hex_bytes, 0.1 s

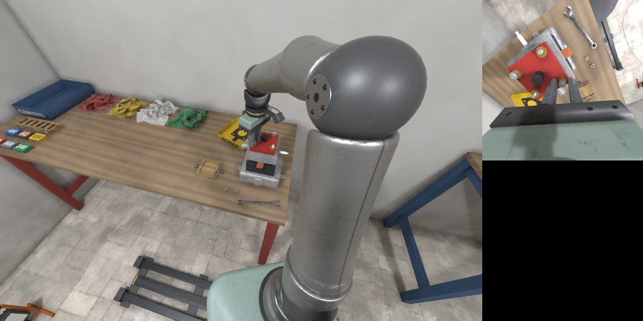R 47 461 505, 0 100 0, -67 0 -74, 21. Head -10 48. Camera 681, 0 75 66, 100 0 0

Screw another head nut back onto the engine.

8018017FC8027FD589CE3800800
